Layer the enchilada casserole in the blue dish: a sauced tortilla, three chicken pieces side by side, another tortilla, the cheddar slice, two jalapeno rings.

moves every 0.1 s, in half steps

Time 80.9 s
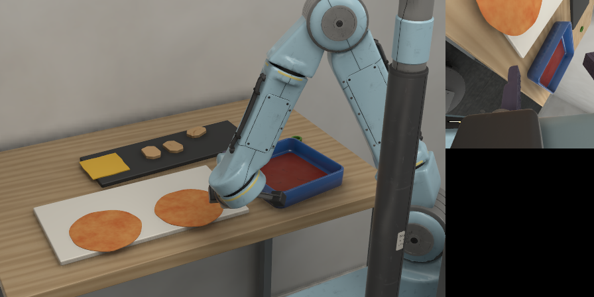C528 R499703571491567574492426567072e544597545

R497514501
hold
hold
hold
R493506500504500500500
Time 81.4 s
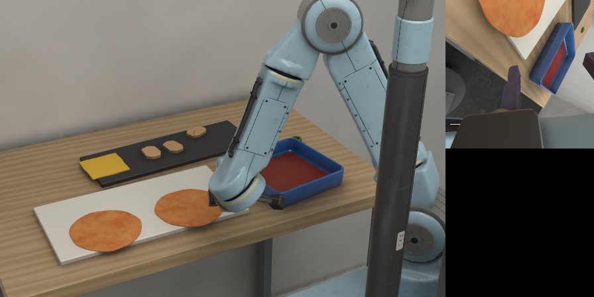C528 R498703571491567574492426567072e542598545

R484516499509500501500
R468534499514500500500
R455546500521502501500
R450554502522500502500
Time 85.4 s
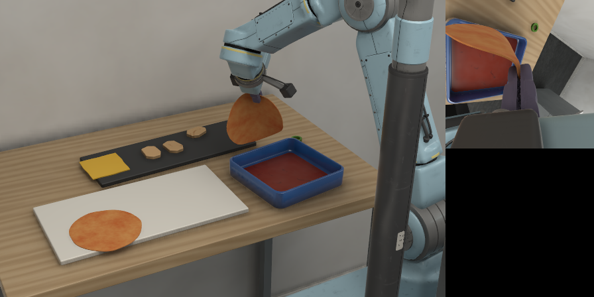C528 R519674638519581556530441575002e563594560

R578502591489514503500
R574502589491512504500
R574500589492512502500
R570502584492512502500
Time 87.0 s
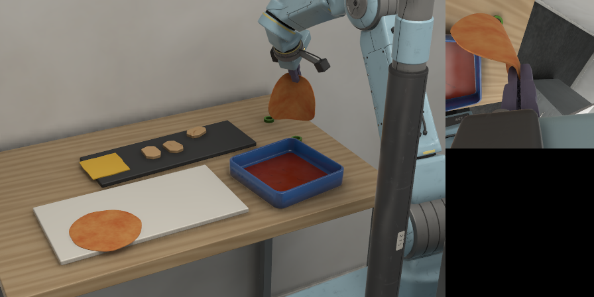C528 R542674666525586544541450576002e568599577

hold
hold
hold
hold
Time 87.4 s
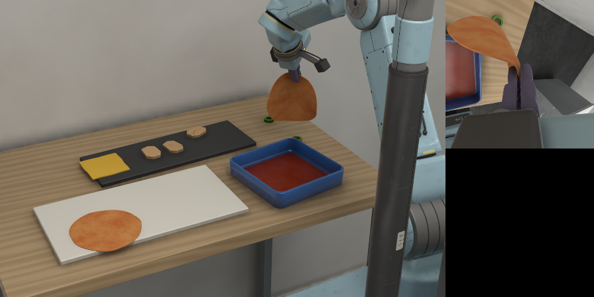C528 R542674666525586544541450576002e568599577

hold
hold
hold
R500516500
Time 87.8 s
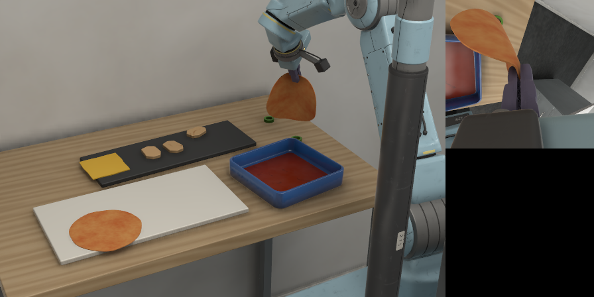C528 R542674666524586544541450576002e568599577

R500534496
R498544480
R495542459
R488532443
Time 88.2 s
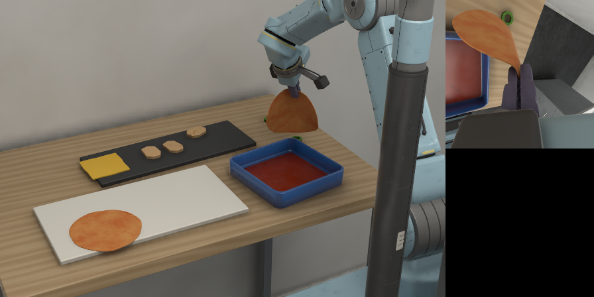C528 R541683659524586544541450576002e567599577

R487524438
R488524436
R488528436
R487532438
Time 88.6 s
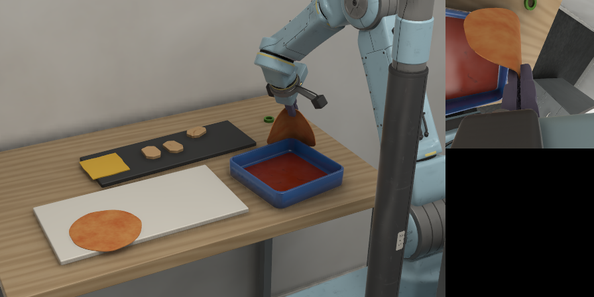C528 R538689646524586544541450576002e566597571

R488536440
R487540445
R487542445
R486544447
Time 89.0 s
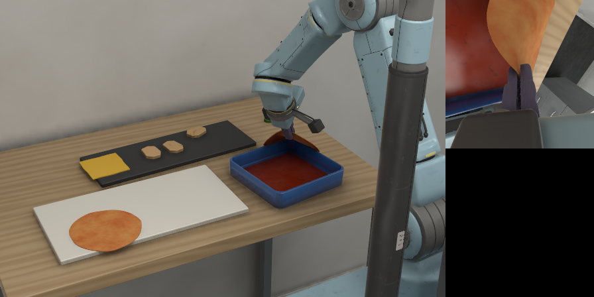C528 R536698633524586544541450576002e563596567

R487544449
R489546450
R489546450
R489548450
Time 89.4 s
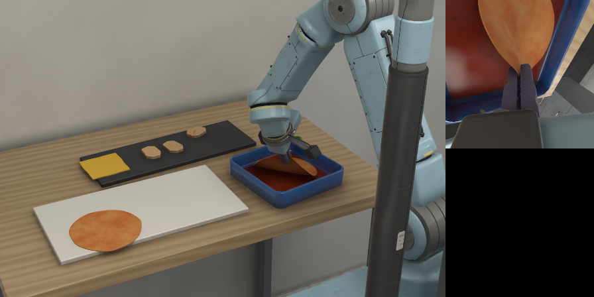C528 R533708622524586544541450576002e557597567

R487546452
R489538458
R491528469
R496516483
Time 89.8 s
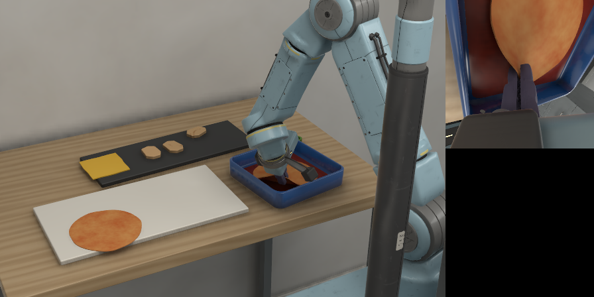C528 R531716614524586544541450576002e551600567

hold
hold
R500500500
R500500500500500500540
R500500500500500500540
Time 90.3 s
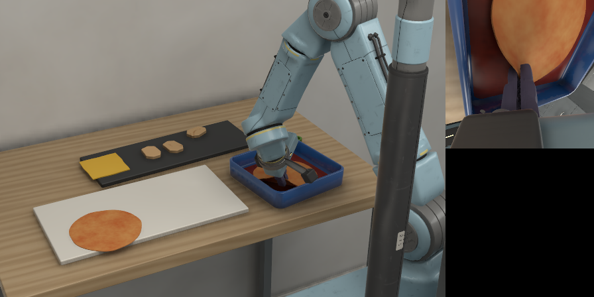C528 R531716614524587544541450576003e551600567

R500500500499500502540
R500500500499500502540
R500500500500500500540
R500500500500500500529
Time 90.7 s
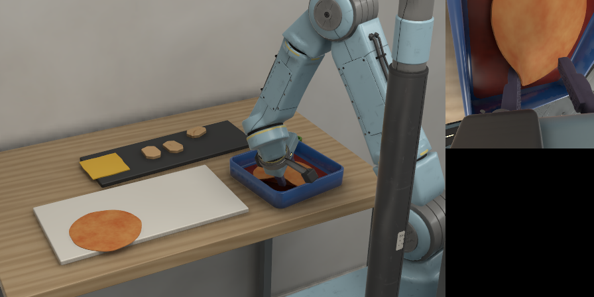C528 R531716614524587543542450576044e551600567

hold
hold
R499498497
R495486490
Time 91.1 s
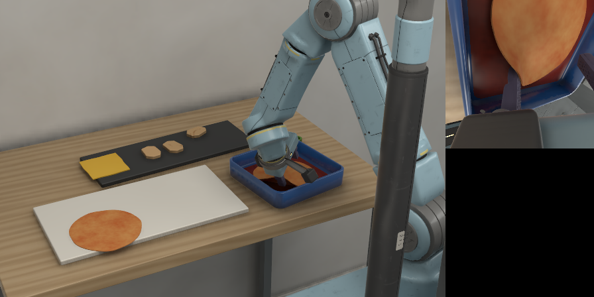C528 R531716614524587543542451576066e551600567

R488472481
R488456478
R488446481
R490448489
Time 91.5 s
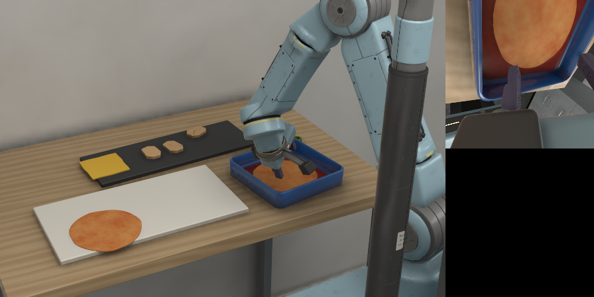C528 R529709610524587543542450576066e556596561

R488458504499502502500
R473474532496504507500
R453486560494506513500
R438496581490510515500e485526561
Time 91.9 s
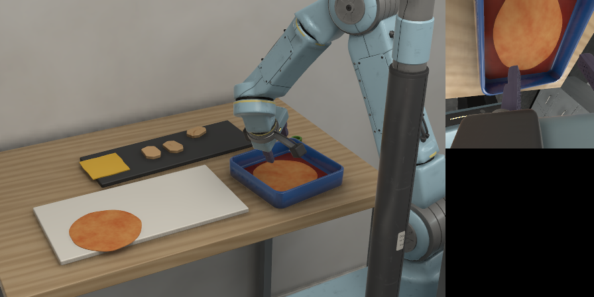C528 R522700616520589541546455576066e558595562

R430498593488510519500e484536575
R427500598490510520500e482542578
R425500597490508520500
R425500594488508519500
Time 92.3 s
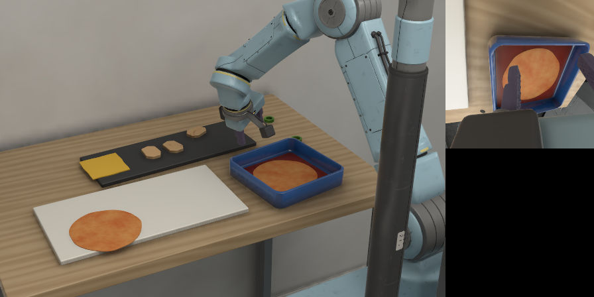C528 R507700636511594532557468576066e554604578

R426500595488508519500
R426502595488508519500
R430502593488508519500
R435502582489508517500
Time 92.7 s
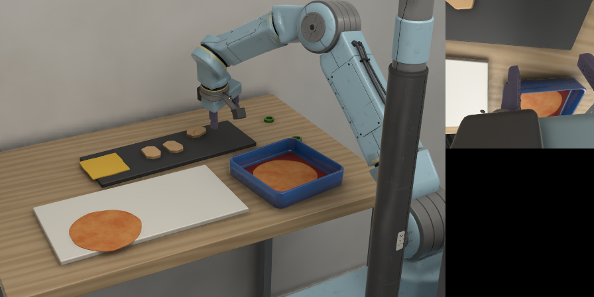C528 R491700656500598522565484574066e548619595

R442500574492506514500
R447502566491504511500
R454510559491504511500
R461516551494504510500
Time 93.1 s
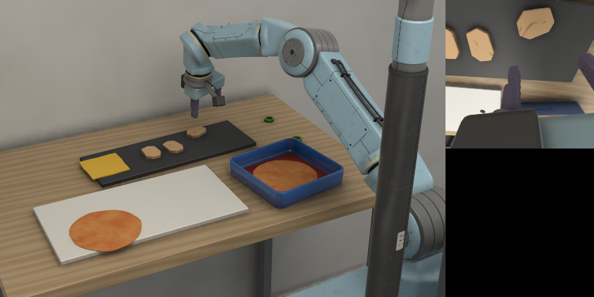C528 R479701671492599515569495572066e540637606

R465518544495504508500
R475526529
R488534516499502502500
R497520505
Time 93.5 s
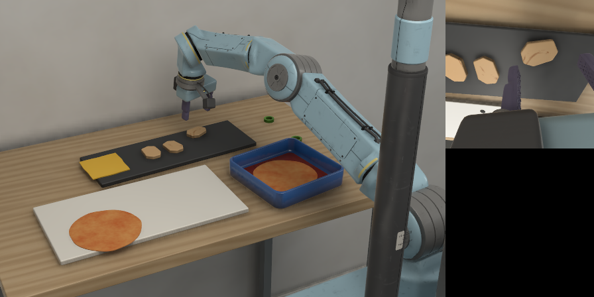C528 R474707677488599512570500571066e535651610

R499510502
hold
hold
R503518495499496502500
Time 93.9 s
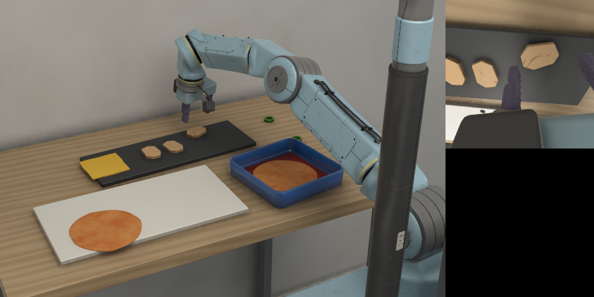C528 R474708678488599512570500571066e534652610

R505540492499492502500
R506548494500494500500
R503544495
R502528497500498500500
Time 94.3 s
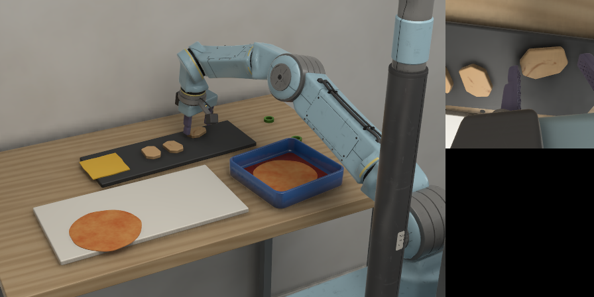C528 R475716676487599511568500574066e537651612

hold
hold
hold
R500500500500500500486
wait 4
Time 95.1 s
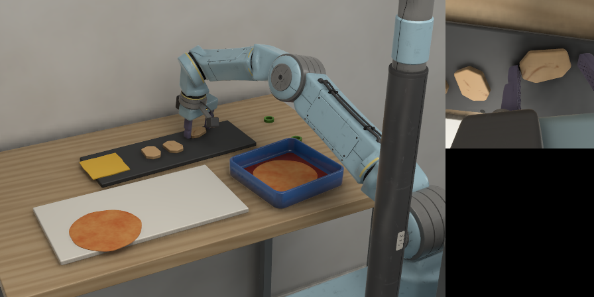C528 R475718676487599511567500574066e537652612

hold
hold
hold
hold
hold
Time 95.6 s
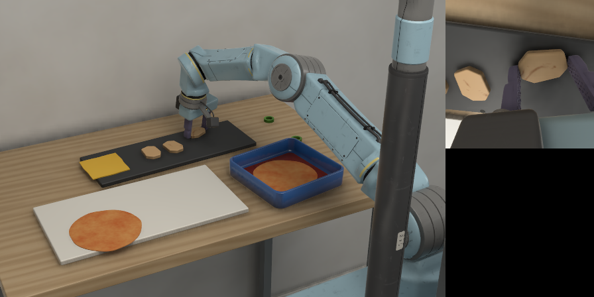C528 R475718676487599511567500574054e537652612

R500490500500500500497
R500474500
R504458498
R508452491500498500500
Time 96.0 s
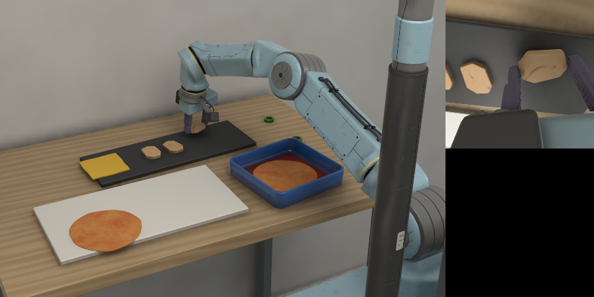C528 R475715676487599511567500574054e537649611

R523458479500494500500
R539476461500488500500e552428488
R552488450500484500500e563422485
R561494439500482500500e568420479
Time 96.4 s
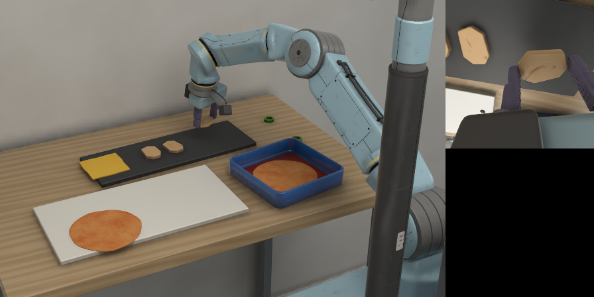C528 R482708670486598511562500578054e547635608

R569496430498480499500e571422473
R575500424498478499500e571426469
R580500420500476500500e572430465
R583502415501474498500e572436460
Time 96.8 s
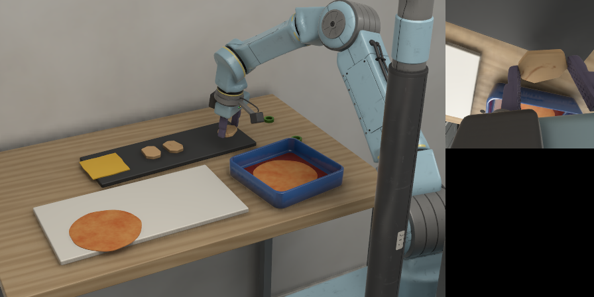C528 R499707653485598508547500588054e563618601

R585500416498474499500e569444458
R582500417498476499500e564448455
R585500416498476499500
R582502417498476499500
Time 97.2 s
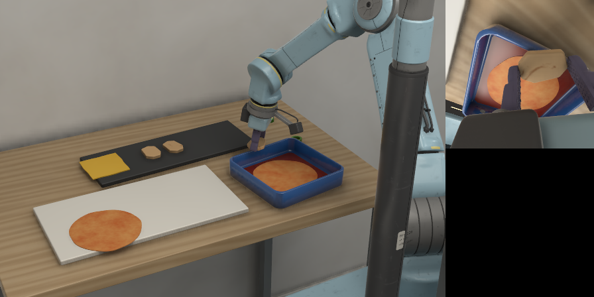C528 R515707637484599506532500595054e577607591

R580502420500476500500
R566500433499478502500
R545500455497486501500
R526502476498492499500
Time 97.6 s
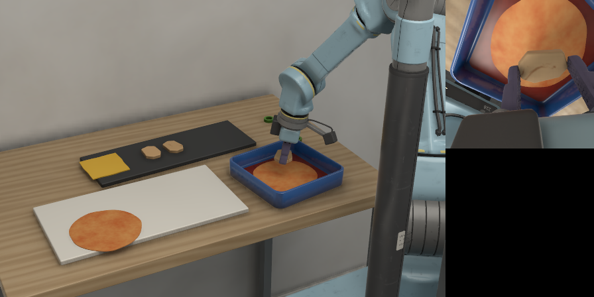C528 R531707621483598503516500599054e587600582

R511500490
hold
R499500502
hold
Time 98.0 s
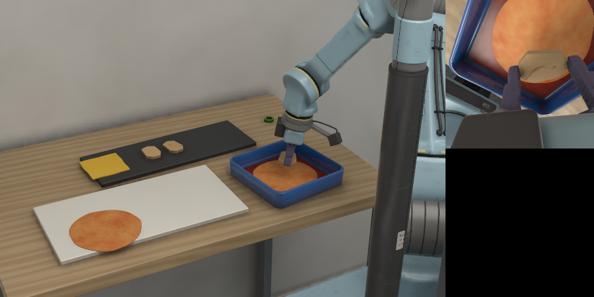C528 R533707619483599502514500599054e588599581

hold
R499510502
R495522504
R494538506
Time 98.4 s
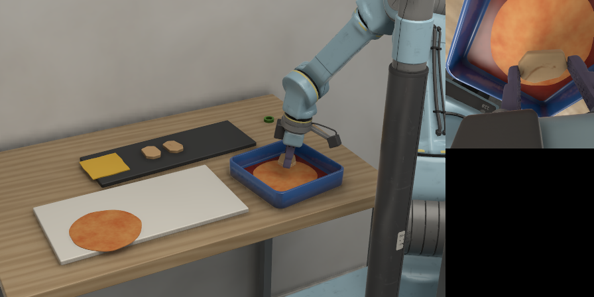C528 R533709620483599502514500599054e587600583

R495546508
R497540505
R497528501
hold
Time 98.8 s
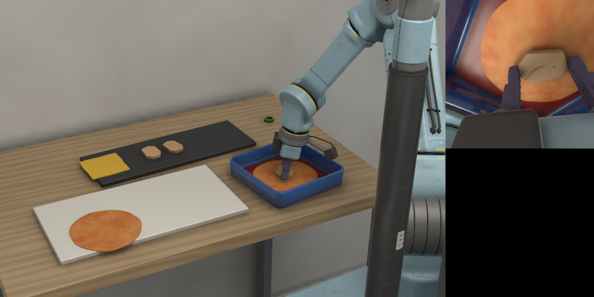C528 R532718621483599502514500599054e584604589

R500504500
hold
hold
R500498500500500500507
hold
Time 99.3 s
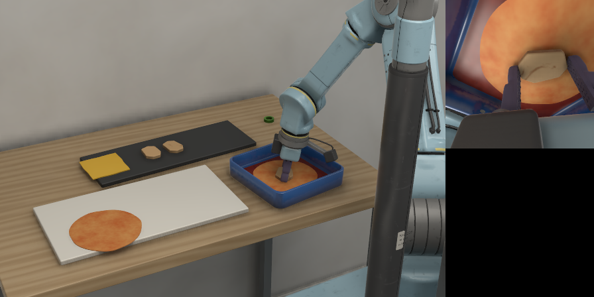C528 R532718621483599502514500599054e583605589

hold
hold
hold
hold
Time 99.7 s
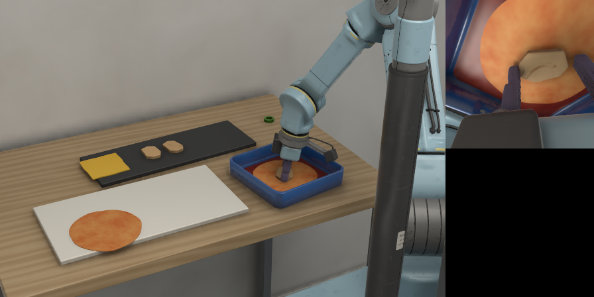C528 R532718621483599502514500599061e583605589

R500498500
R500484500
R500466500
R497452501
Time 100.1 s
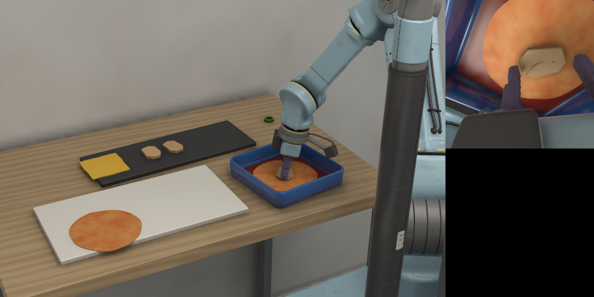C528 R532714621483599502514500599061e585603587

R491450506500498500500
R464458520501490498500
R437474536503482495500
R414490548503478492500
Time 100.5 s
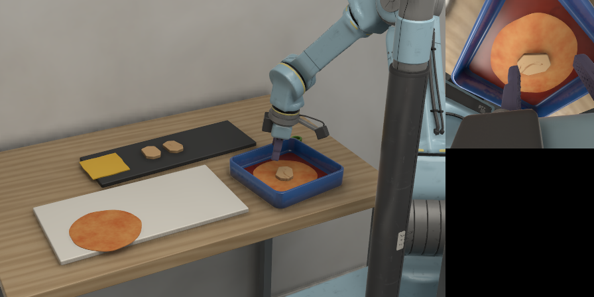C528 R525705625485599502507499600061e583602586

R405498554501476491500
R400500555503474492500
R398500557503474492500
R401498556501474494500
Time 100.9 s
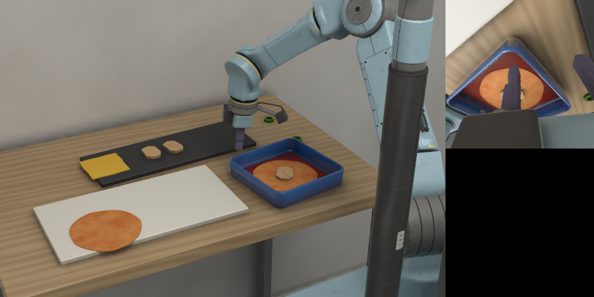C528 R503705637491600501488498599061e568613598

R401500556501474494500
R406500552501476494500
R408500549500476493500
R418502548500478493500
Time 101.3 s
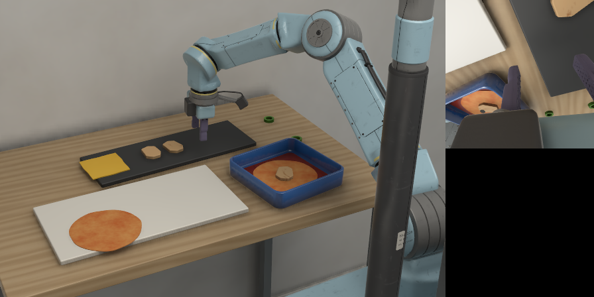C528 R483705648496600500469499595061e550629605

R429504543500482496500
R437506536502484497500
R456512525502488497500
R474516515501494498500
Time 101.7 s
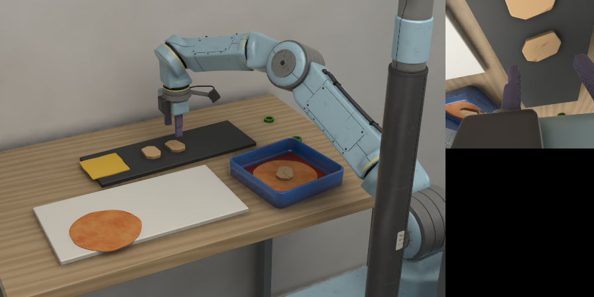C528 R469707655500600500457500590061e534644607

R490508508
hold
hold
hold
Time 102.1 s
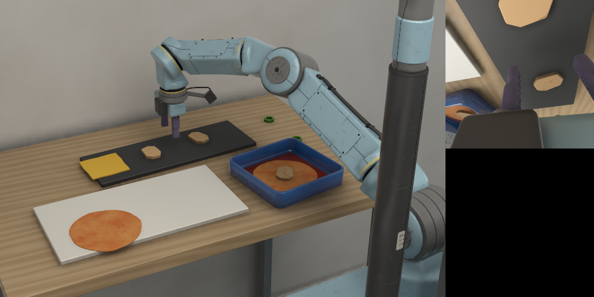C528 R468708656500600500457500590061e533647607

R503484502500498500505
R512468507500496500500
R536466525500488500500
R561476545500478500500
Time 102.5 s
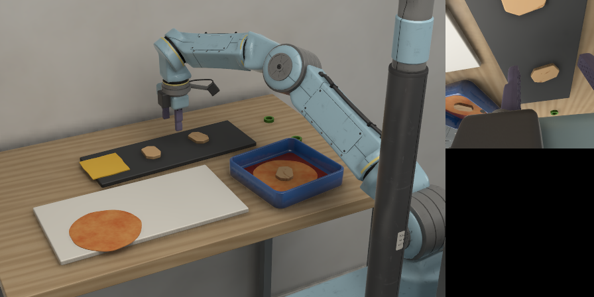C528 R470704657500600500454500589066e535644607

R573498553500474500500e555496529
R569518548500476500500
R545534530500484500500
R518534513500492500500
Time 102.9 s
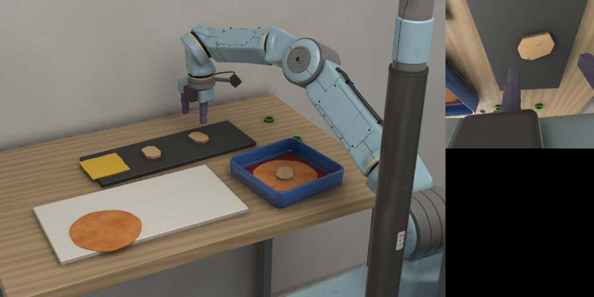C528 R485705668500600500439500579066e545645613

R503524502
hold
hold
hold
